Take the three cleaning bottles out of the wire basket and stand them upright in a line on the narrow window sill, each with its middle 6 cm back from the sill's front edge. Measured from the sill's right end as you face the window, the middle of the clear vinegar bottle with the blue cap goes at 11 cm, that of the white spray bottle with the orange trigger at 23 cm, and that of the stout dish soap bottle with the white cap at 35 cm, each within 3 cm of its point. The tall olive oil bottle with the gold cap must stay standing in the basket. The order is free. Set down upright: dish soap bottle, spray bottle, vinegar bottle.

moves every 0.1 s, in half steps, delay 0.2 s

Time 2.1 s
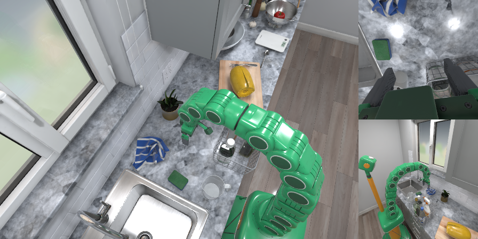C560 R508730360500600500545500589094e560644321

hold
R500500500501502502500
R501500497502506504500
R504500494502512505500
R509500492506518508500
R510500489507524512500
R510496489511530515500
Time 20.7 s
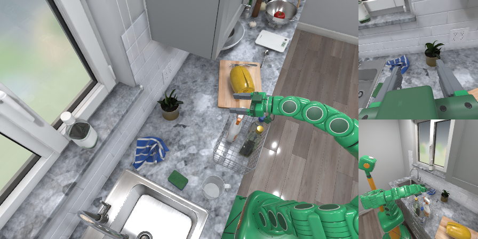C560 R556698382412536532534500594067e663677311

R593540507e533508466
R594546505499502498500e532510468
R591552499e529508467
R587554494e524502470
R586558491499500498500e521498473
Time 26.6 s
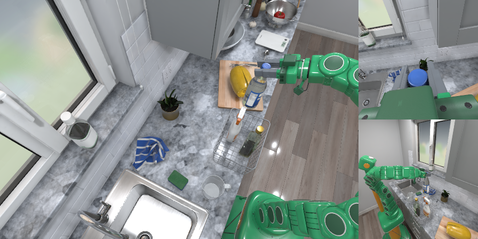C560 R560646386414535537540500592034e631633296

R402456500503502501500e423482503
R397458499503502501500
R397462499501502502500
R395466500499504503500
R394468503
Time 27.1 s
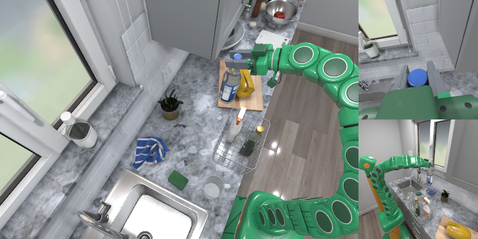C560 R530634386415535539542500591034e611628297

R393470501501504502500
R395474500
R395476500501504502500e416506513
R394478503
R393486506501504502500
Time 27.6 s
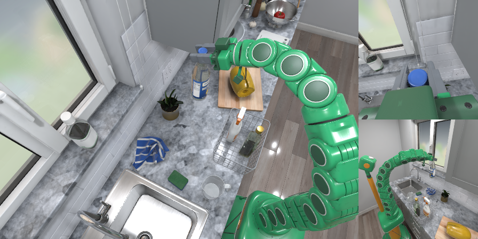C560 R503627385416535542545500590034e589627301

R392484504
R394490507501504502500
R395494509502506504500
R396500507502506504500
R402510510501508502500
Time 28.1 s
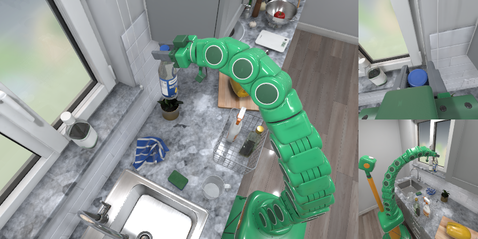C560 R473625386418535545548500588034e567632309

R410514513501508502500
R416520513502508504500
R425528518502508504500
R432532519501510502500e448542545
R438540527500512500500
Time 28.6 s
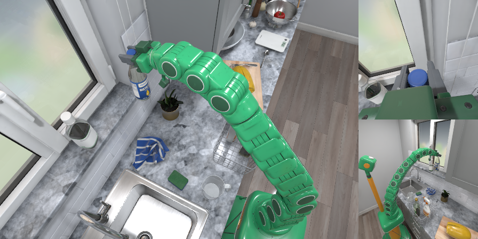C560 R448631388422535551555500584034e549642320

R435550531501516502500
R439556536501518502500
R444558536501518502500
R454550540501518502500
R460546539500518500500
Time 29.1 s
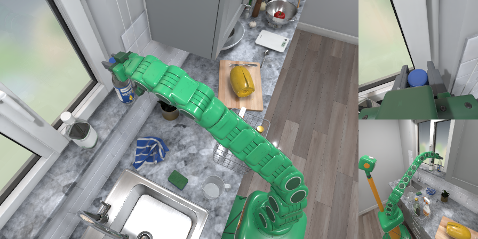C560 R431645395429535562566500575034e532656329

R471534534502516499500
R477526528502512499500
R487510519501508502500
R491508515500506500500
R494504507
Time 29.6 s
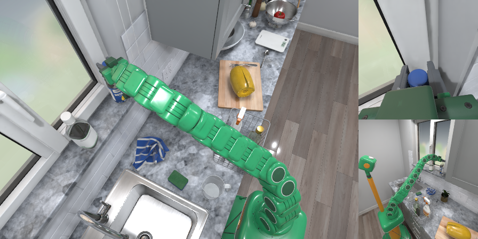C560 R423655403437534570574500567034e519666334

hold
hold
hold
hold
R502494499
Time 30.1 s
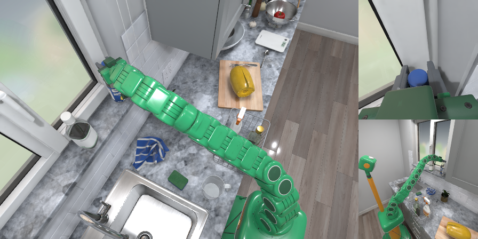C560 R422656404438534571575500566034e517668335

R504494498
hold
hold
hold
hold
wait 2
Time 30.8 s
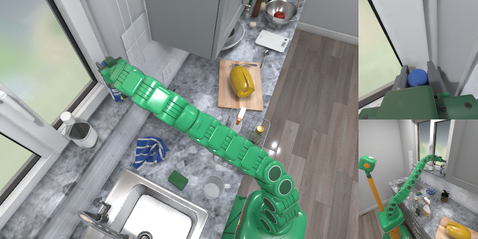C560 R422655404438534571575500566034e518667335

R502500499
R502506499
R499508498
R499508498
R502506499e504502500
R503506501
R503508501
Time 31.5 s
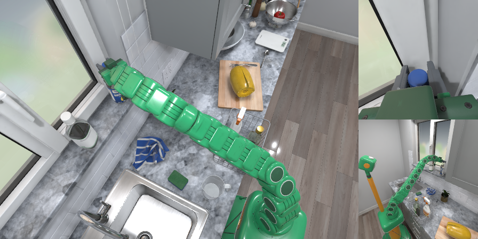C560 R422658404438534571575500566034e519667333

R502508499
R500496500
hold
hold
R501496497
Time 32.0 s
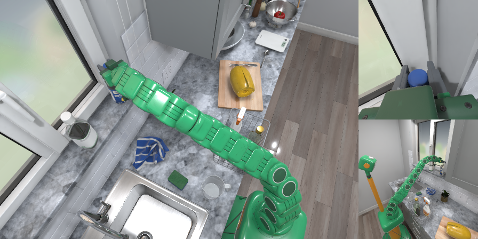C560 R422658404438534571575500566034e519667334

hold
hold
R500500500500500500526
hold
hold
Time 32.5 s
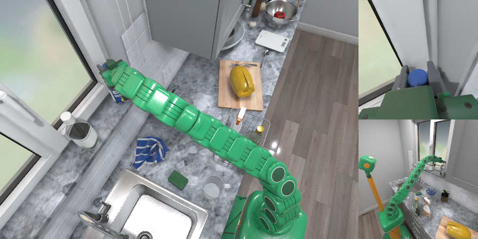C560 R422658404438534571575500566034e519667334

hold
hold
R506500493
R512500484
R522500475500502500500e528476464
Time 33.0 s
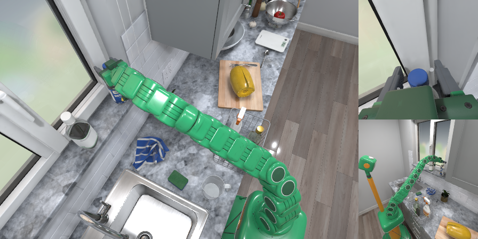C560 R422658404438534571575500566060e520667333

R527500473e530478458
R529504472497502499500e526474449
R533504470497504499500e523470438
R536506469497506499500
R542512466498508496500
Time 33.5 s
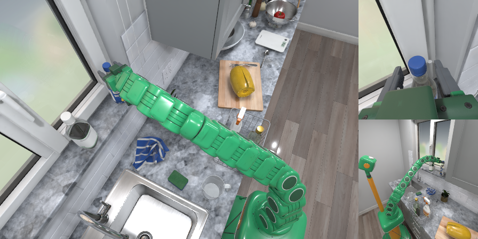C560 R429659398439535571576500565060e527659319

R545512463498510496500
R547514462496512495500
R561522460494516496500
R574530461494522496500
R583534459496526495500
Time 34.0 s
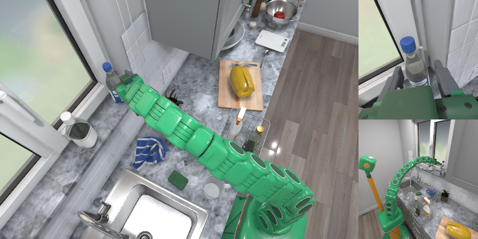C560 R441662388445537575581500559060e532654297

R590540462496530495500
R597550466494532496500
R600548469497532497500
R601552477498532496500
R603552481498532496500
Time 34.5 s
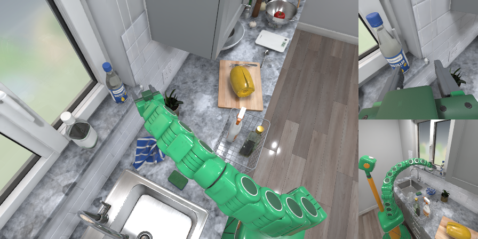C560 R468674378467540586594501535060e537658272

R575538487499526498500
R536518493e502510484
Re503488503
hold
Re508482508
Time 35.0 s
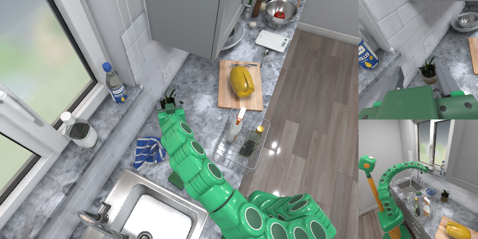C560 R484682376482540590598501520060e539663263

Re510478509
R523512497500506500503
R565532493502518499500
R594548491502526499500
R604550487502530499500e515532460
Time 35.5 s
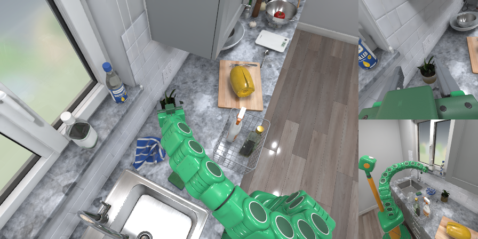C560 R488684375485540590599500516063e541663261

R607554490502532499500e519520470
R602554488502530499500e518518477
R604552489502530499500e518516481
R606554488502532499500e517510488
R604554487501532497500e514508496
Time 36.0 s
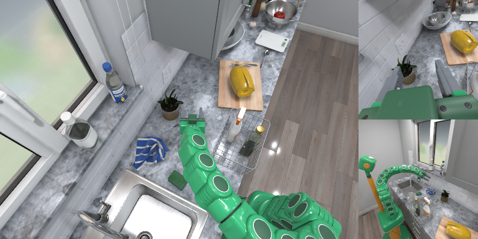C560 R518699372511537592599501488063e546670252

R606554488499532498500e511510500
R602550488500532500500e508510503
R600550489500532500500e506506508
R589546489499528498500e502510510
R578540490499524498500e500510509
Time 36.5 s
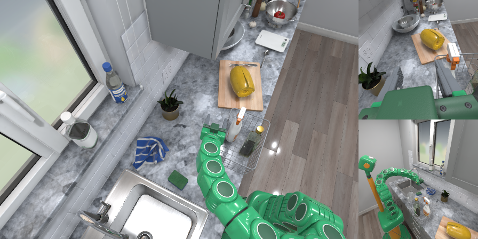C560 R543712370533535588593501464063e550673251

R558530492500518500500e500502511
R537520495500512500500e501494513
R519510498499508498500
R506504499
hold
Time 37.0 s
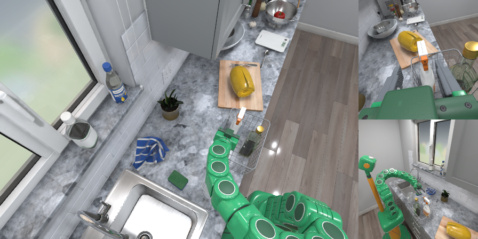C560 R559720368547534582587500450063e550674253

R500500500
hold
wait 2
R500502500
hold
hold
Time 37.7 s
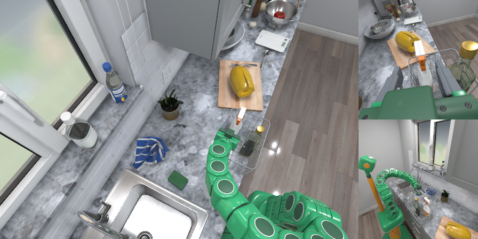C560 R559721368548534581586500449063e550674254

hold
R507504512
R518510525
R531518541500498500500
R539522553
R539524559
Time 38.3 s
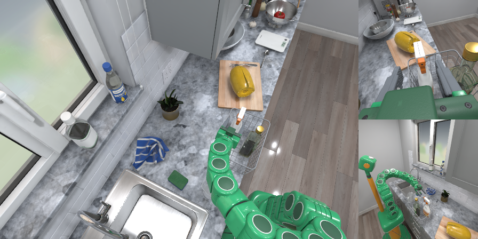C560 R563723373548534581586499449063e548676257

R540524561500500500487
R537524558
R533522551
R523516538501498502500
R514508522
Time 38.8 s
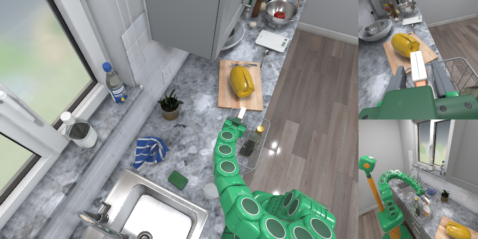C560 R573730388548534581586499449050e543681271

R505502511
hold
hold
R500498500500500500460
R500498500500500500460
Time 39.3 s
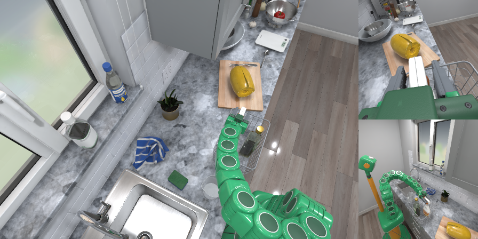C560 R574731391547534581587500450050e542683274

R500500500500500500460
R500500500500500500471
hold
hold
Re507486506
Re511478510
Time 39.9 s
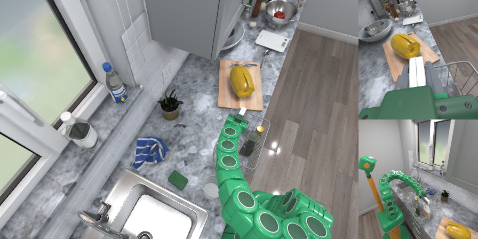C560 R574731391547534581587500450028e542682274

Re513476510
Re514476511
R500500500e515474513
Re517474514
Re518474516
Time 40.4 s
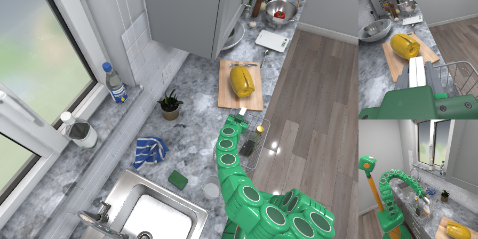C560 R574731391547534581587500450028e545676277

R500498500e518474516
R500488500
R500472500
R498448496
R496426491502498499500
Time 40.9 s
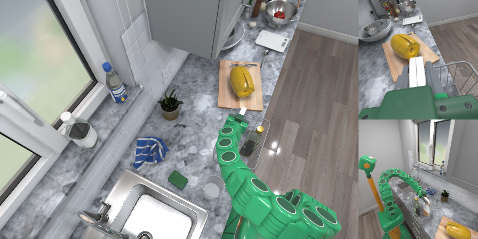C560 R574728391547535581587500450028e551669280

R490408483
R485396476504496500500e563442470
R476392471505494502500
R471394469504492500500e561450471
R458396468504490500500e552456475
